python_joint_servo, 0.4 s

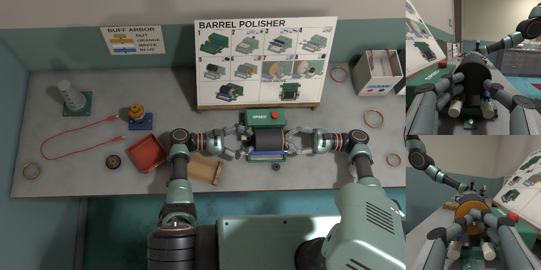R joints 14 11 51 101 -94 -34, 465 -106 80, 7 100 3, 98 -7 17, 0, tips 0 -7 145, 12 2 145, -12 9 147. L joints 15 2 54 89 -90 -21, 466 22 74, 0 -100 -5, -100 0 0, 34, tips 0 26 145, 12 -25 146, -12 -25 146. Torso joints 821. Base. Camera 28 181 1256, 37 0 -93, -3 -100 -1
right.servo_j([0.245, 0.188, 0.889, 1.770, -1.639, -0.600])
right.gripper.move(0.000)
right.move_thumb(0.000, -0.007, 0.145)
right.move_index(0.012, 0.002, 0.145)
right.move_middle(-0.012, 0.009, 0.147)
left.servo_j([0.257, 0.034, 0.947, 1.553, -1.573, -0.368])
left.gripper.move(0.034)
left.move_thumb(0.000, 0.026, 0.145)
left.move_index(0.012, -0.025, 0.146)
left.move_middle(-0.012, -0.025, 0.146)
torso.move(0.821)
base.move(0.000, 0.000, 0.000)

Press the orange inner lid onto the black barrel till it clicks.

right.gripper.move(0.016)
right.move_thumb(0.000, -0.019, 0.145)
right.move_index(0.012, 0.014, 0.145)
right.move_middle(-0.012, 0.016, 0.146)
left.servo_j([0.258, 0.034, 0.946, 1.552, -1.573, -0.367])
left.gripper.move(0.037)
left.move_thumb(0.000, 0.027, 0.145)
left.move_index(0.012, -0.029, 0.147)
left.move_middle(-0.012, -0.026, 0.146)
